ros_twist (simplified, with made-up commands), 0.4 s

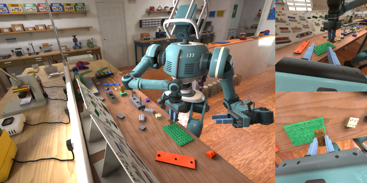R 338 61 64, 0 -1 -100, -48 -88 1, 25. L 316 269 125, 44 -89 -12, -88 -40 -27, 43. Base. Camera 983 290 583, -72 -53 -45, -57 82 -6

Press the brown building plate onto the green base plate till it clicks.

right_twist: {linear: {x: 0.023, y: 0.127, z: -0.053}, angular: {x: 0.00, y: 0.00, z: -0.03}}
right_gripper: {position: 0.000}
left_twist: {linear: {x: 0.000, y: 0.000, z: 0.000}, angular: {x: 0.00, y: 0.00, z: 0.00}}
left_gripper: {position: 0.043}
cmd_vel: {linear: {x: 0.000, y: 0.000}, angular: {z: 0.000}}
